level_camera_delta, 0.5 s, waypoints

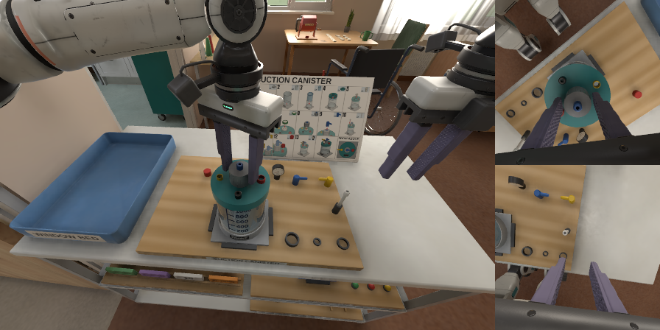R 294 261 245, 0 100 0, 100 0 -7, 44. L -16 281 267, -1 100 0, -84 -1 55, 55. Base. Head 3 45. Camera 506, 0 71 71, 100 0 0

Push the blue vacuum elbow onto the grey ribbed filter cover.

R482521520500518500496 L495474500500497500501 B500500500 E499500
